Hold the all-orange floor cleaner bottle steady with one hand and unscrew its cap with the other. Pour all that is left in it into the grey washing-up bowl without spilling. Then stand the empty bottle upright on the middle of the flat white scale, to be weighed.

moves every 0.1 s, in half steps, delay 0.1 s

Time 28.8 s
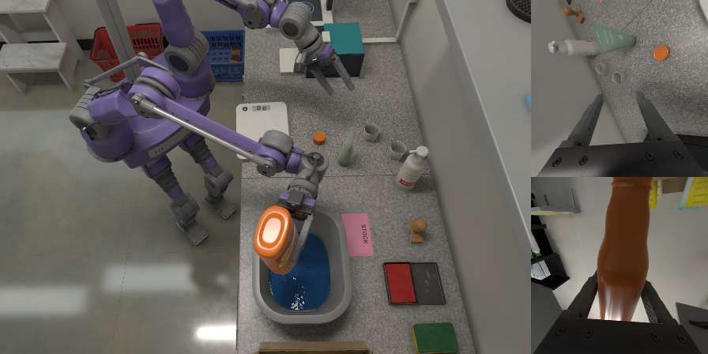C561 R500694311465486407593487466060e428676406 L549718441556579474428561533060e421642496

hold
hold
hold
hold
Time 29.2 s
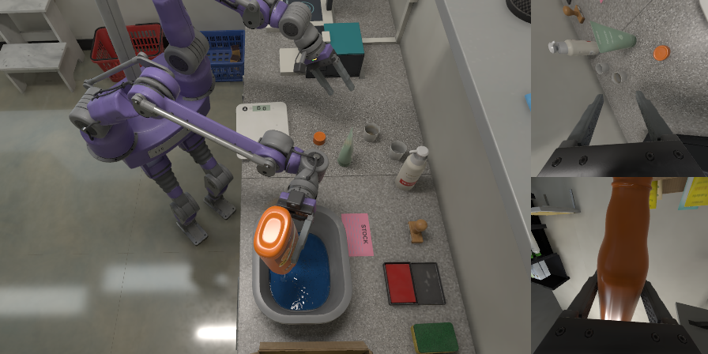C561 R500694311465486407593487466060e428676406 L549718441556579474428561533060e421642496

hold
hold
hold
hold
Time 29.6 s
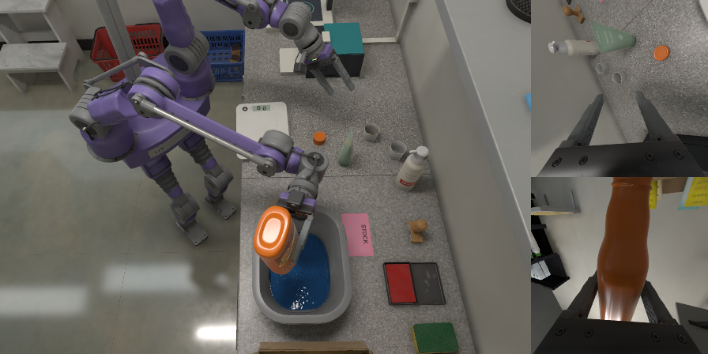C561 R500694311465486407593487466060e428676406 L549718441556579474428561533060e421642496

hold
hold
hold
hold
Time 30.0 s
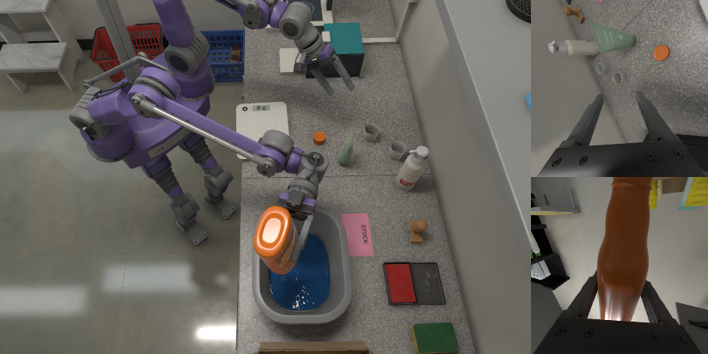C561 R500694311465486407593487466060e428676406 L549718441556579474428561533060e421642496

hold
hold
hold
hold
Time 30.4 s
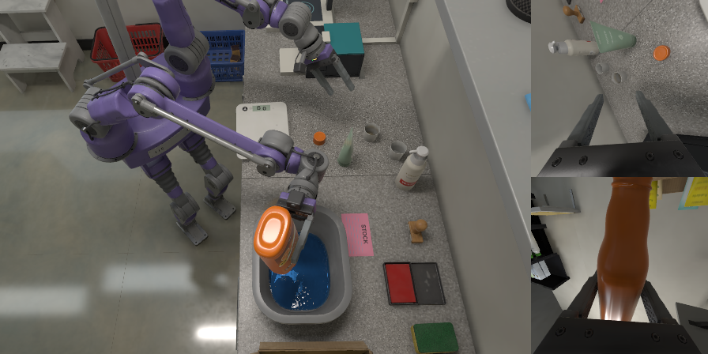C561 R500694311465486407593487466060e428676406 L549718441556579474428561533060e421642496

hold
hold
hold
hold
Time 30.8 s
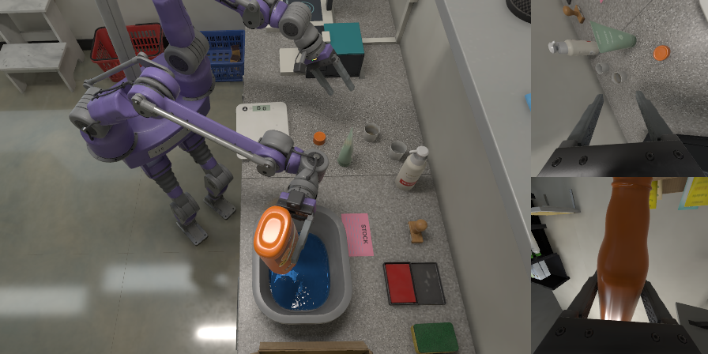C561 R500694311465486407593487466060e428676406 L549718441556579474428561533060e421642496

hold
hold
hold
hold
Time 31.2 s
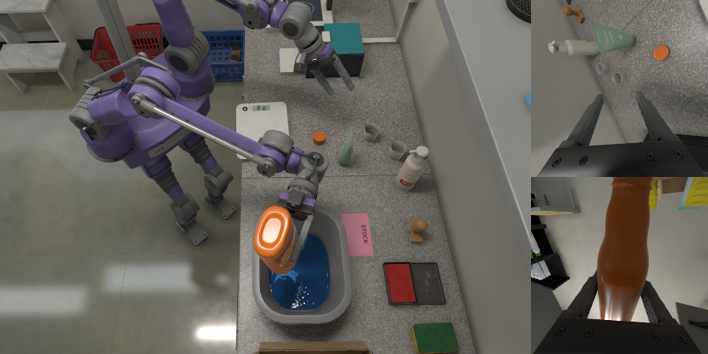C561 R500694311465486407593487466060e428676406 L549718441556579474428561533060e421642496

hold
hold
hold
hold
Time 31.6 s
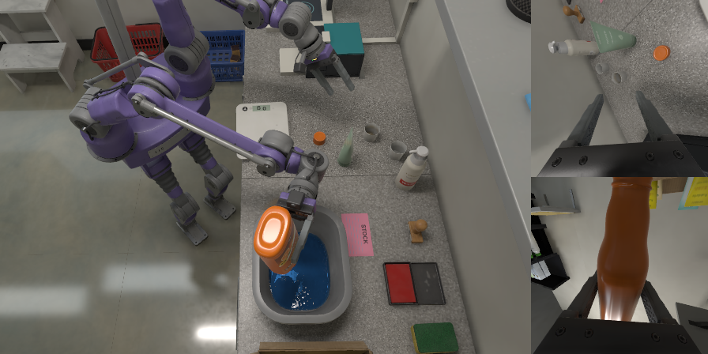C561 R500694311465486407593487466060e428676406 L549718441556579474428561533060e421642496

hold
hold
hold
hold
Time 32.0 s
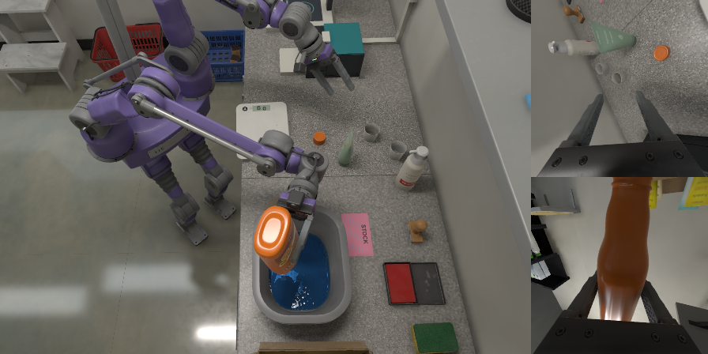C561 R500694311465486407593487466060e428676406 L549718441556579474428561533060e421642496

hold
hold
hold
hold
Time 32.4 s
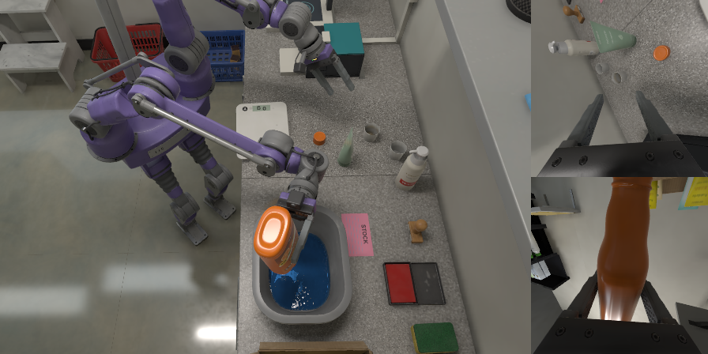C561 R500694311465486407593487466060e428676406 L549718441556579474428561533060e421642496

R500500500502500499500
R496502498502500496500
R490504497504500492500
R481506491507500485500
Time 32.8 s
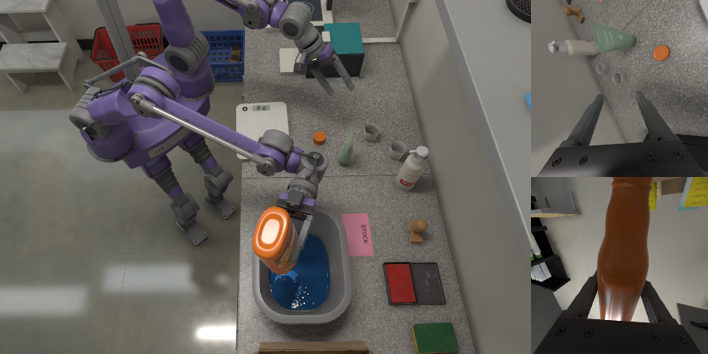C561 R499695311464488407593486466060e428676406 L549718441556579474428561533060e421642496

R475510489511500477500
R469516485514500472500
R467522485516500468500
R465526483517500465500
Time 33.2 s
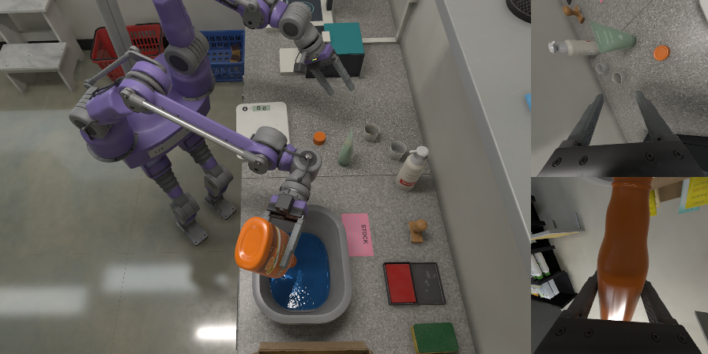C561 R493697308464502407589473464060e424671406 L549718441556579474428561533060e421642496

R465528483517500465500
R467530485517500465500
R471532487517500465500
R472534488517500465500
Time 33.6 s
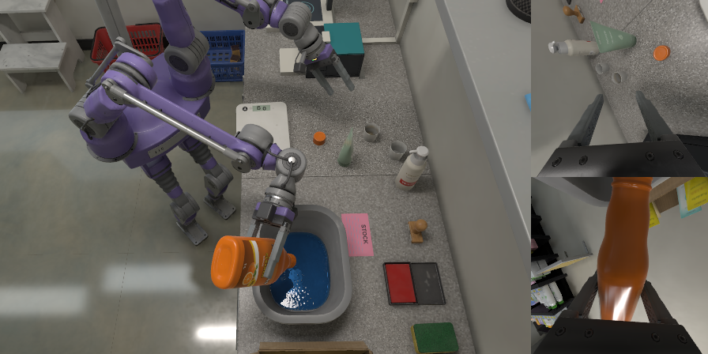C561 R486704305467523408580456460060e417665406 L549718441556579474428561533060e421642496

R475536489517500465500
R477538489517500465500
R481540491517500465500
R484540492517500465500
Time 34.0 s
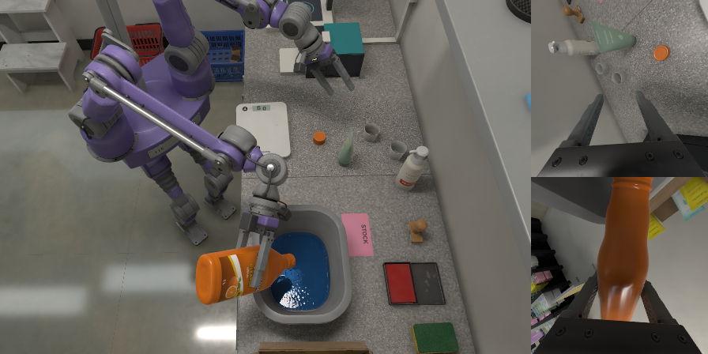C561 R481712303475541412567442453060e410660407 L549718441556579474428561533060e421642496

R485538493517500465500
R486536495517500465500
R490534497517500465500
R495528496515500467500
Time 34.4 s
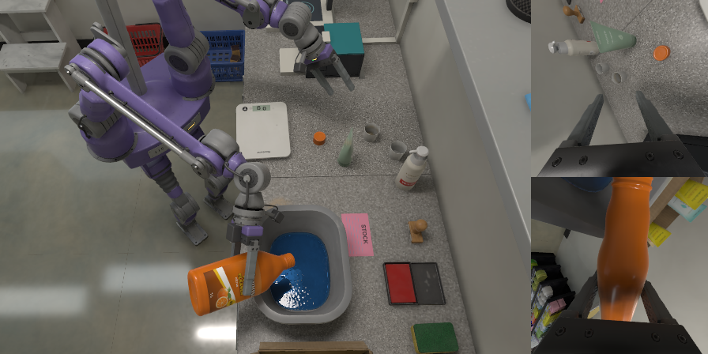C561 R478720301488557419550433446060e404656407 L549718441556579474428561533060e421642496

R499522498515500467500
R500518500517500465500
R501516502517500465500
R504512505517500465500
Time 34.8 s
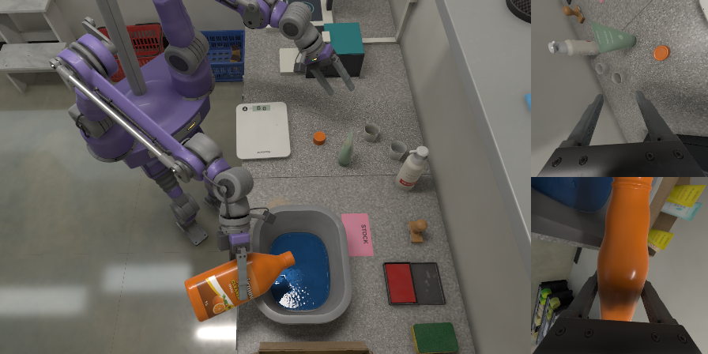C561 R478725301503567426532429437060e398653408 L549718441556579474428561533060e421642496

R507506510517498465500
R512496526518496470500
R513488545519496471500
R514478569521492475500
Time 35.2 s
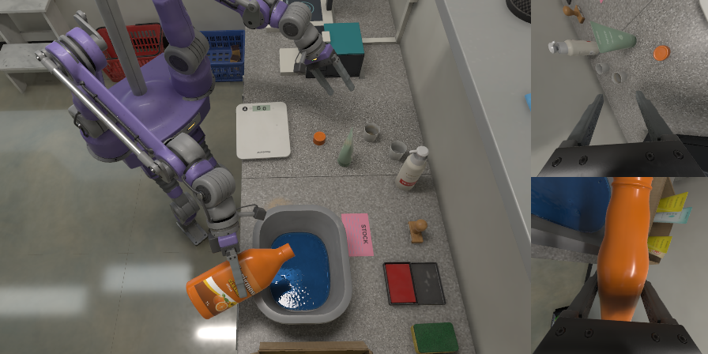C561 R480725305521573436517432428060e393650410 L549718441556579474428561533060e421642496

R512472588523490478500
R514470601525488480500
R516470610525486480500
R515472613525484480500
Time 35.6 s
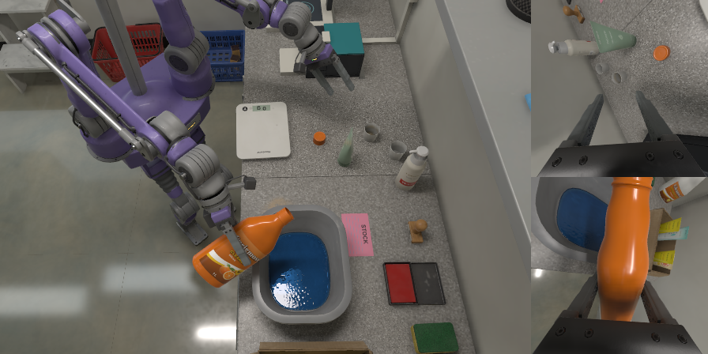C561 R483720324538578451512443419060e383645419 L549718441556579474428561533060e421642496

R514474614525486480500
R515476615523486478500
R516480617523484478500
R516486617525484477500
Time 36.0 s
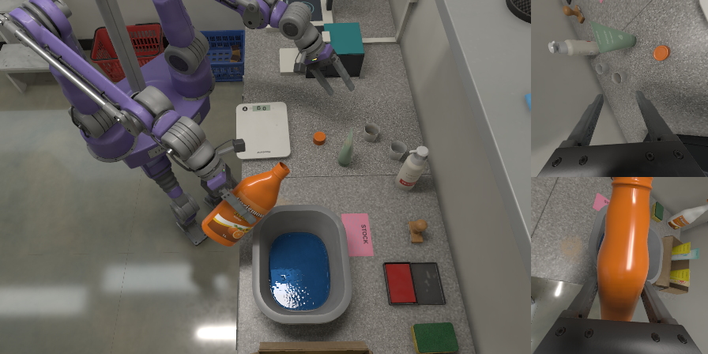C561 R486714349555578469512456411060e372642428 L549718441556579474428561533060e421642496

R516488617525484477500
R515492618524484475500
R515494618524482475500
R515498618524482475500
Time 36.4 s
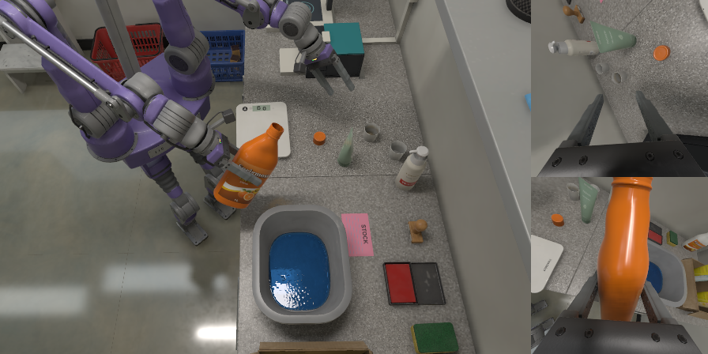C561 R489712374571570489516470406060e362642435 L549718441556579474428561533060e421642496

R513502617524482475500
R512506618524482475500
R512510618524480475500
R512514615524480475500
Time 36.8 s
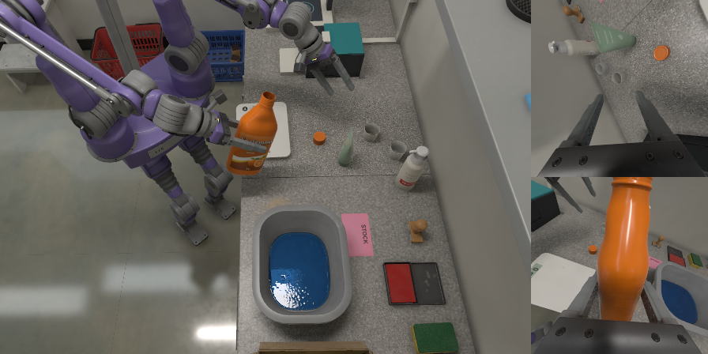C561 R491712399582556510524482404060e354643438 L549718441556579474428561533060e421642496

R513516612525480477500
R511520611523480478500
R511524606522480479500
R506532590520484483500
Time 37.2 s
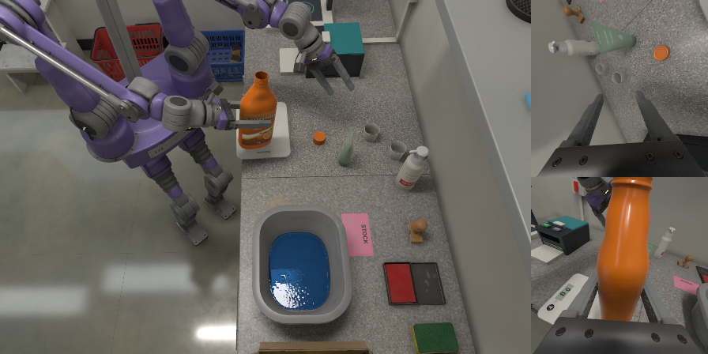C561 R494716422588537530535494406060e355643435 L549718441556579474428561533060e421642496

R506540570515486487500
R503544545510490493500
R502542523505494496500
R500534510
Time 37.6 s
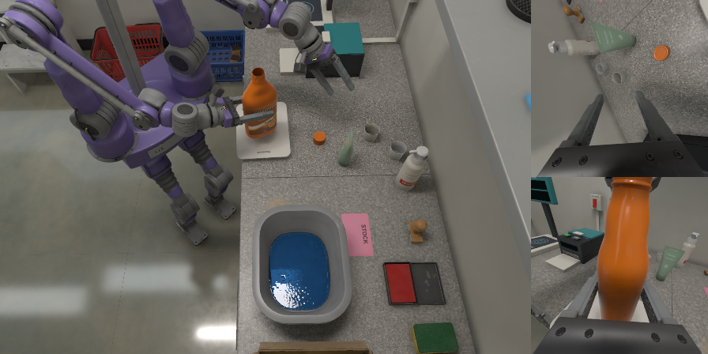C561 R495724435588526541542500409060e367642429 L549718441556579474428561533060e421642496

R500522503
R500510500
hold
hold
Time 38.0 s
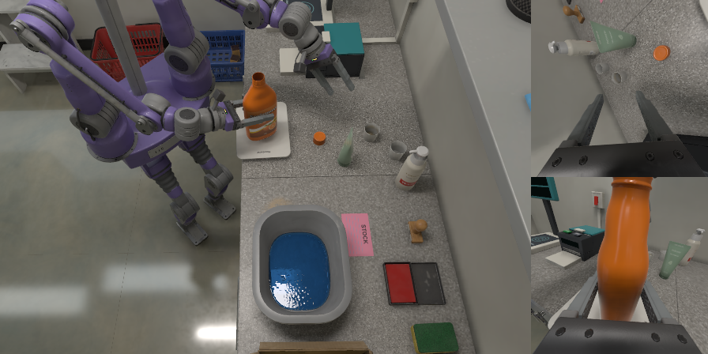C561 R495728436587526541543500410060e374643427 L549718441556579474428561533060e421642496

hold
hold
R500502500
R500506500
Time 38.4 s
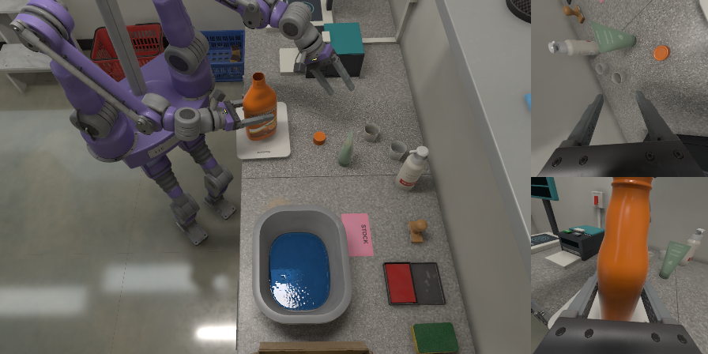C561 R495728436587526541543500410060e374643427 L549718441556579474428561533060e421642496

R500510500
R500512500
R500512500
R500512500
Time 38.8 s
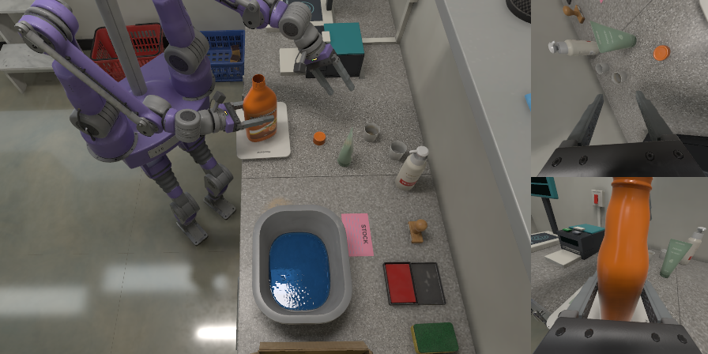C561 R495730436587526541543500410060e376643426 L549718441556579474428561533060e421642496

R500500500
hold
hold
hold
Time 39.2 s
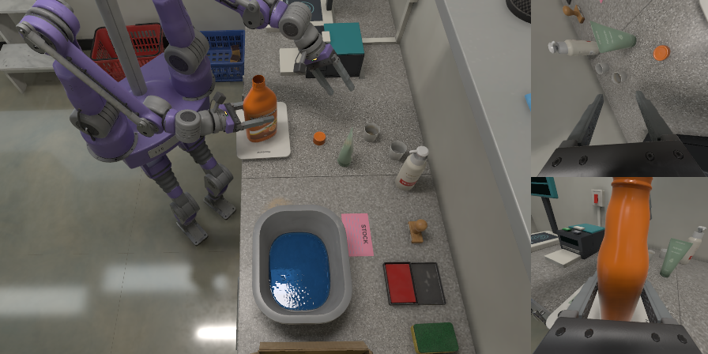C561 R495730436587526541543500410060e377643426 L549718441556579474428561533060e421642496

hold
hold
hold
R500500500500500500520
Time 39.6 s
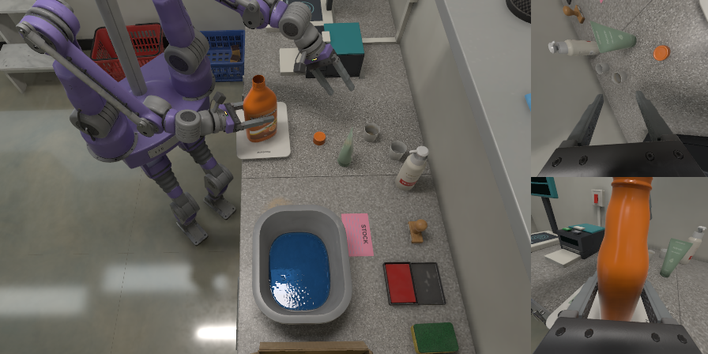C561 R495730436587526541543500410060e377643426 L549718441556579474428561533060e421642496

hold
hold
hold
hold
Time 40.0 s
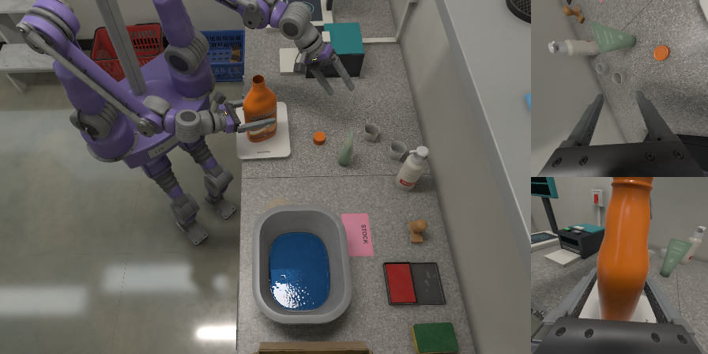C561 R495730436587526541543500410080e377643426 L549718441556579474428561533060e421642496

hold
hold
R492498496
R480494490
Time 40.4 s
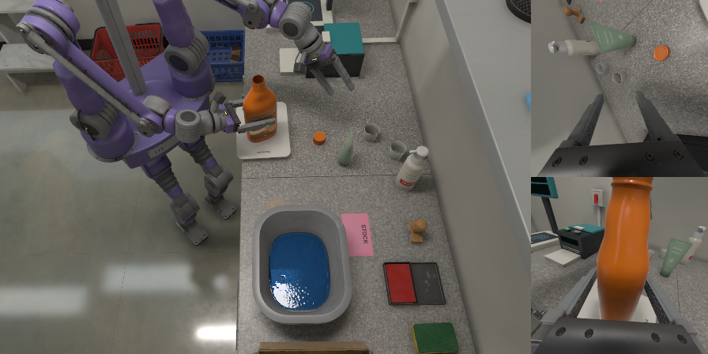C561 R495730436587526541543500410080e377643426 L549718441556579474428561533060e421642496

R460488482
R442482475
R428472466
R420462462
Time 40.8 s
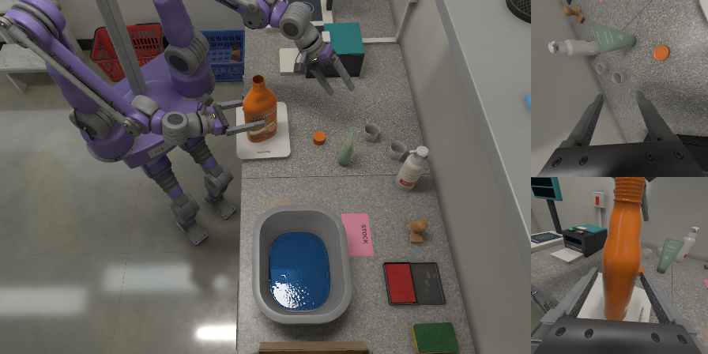C561 R485727431587526541543500410080e369642429 L549718441556579474428561533060e421642496

R425458465
R436458473
R456466480
R473476487
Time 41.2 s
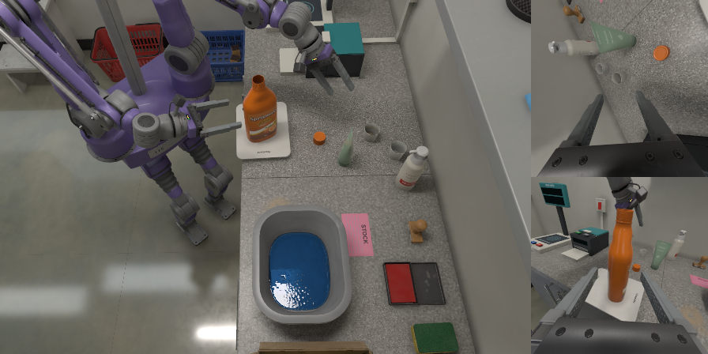C561 R470718424587526541543500410080e349644444 L549718441556579474428561533060e421642496

R487486492
hold
hold
hold
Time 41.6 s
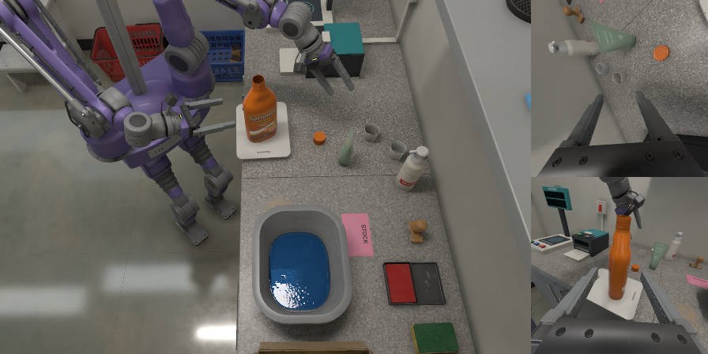C561 R467716423587526541543500410080e345646450 L549718441556579474428561533060e421642496

hold
hold
hold
hold
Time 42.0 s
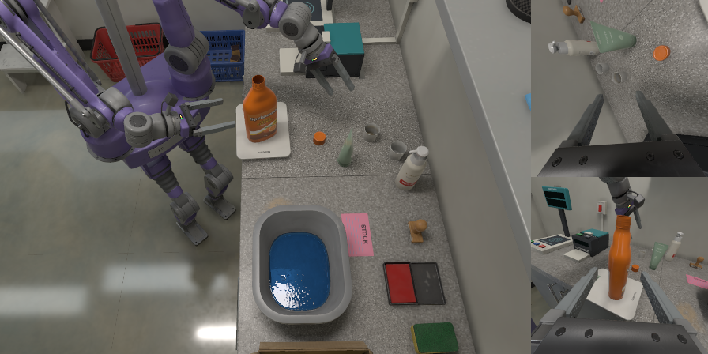C561 R467716423587526541543500410080e345646450 L549718441556579474428561533060e421642496

hold
hold
hold
hold
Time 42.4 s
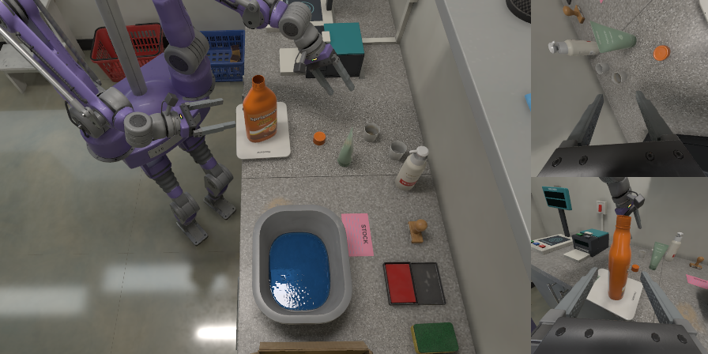C561 R467716423587526541543500410080e345646450 L549718441556579474428561533060e421642496

hold
hold
hold
hold
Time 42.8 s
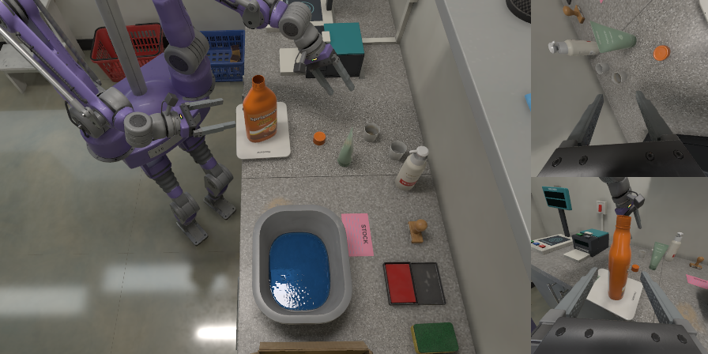C561 R467716423587526541543500410080e345646450 L549718441556579474428561533060e421642496

done
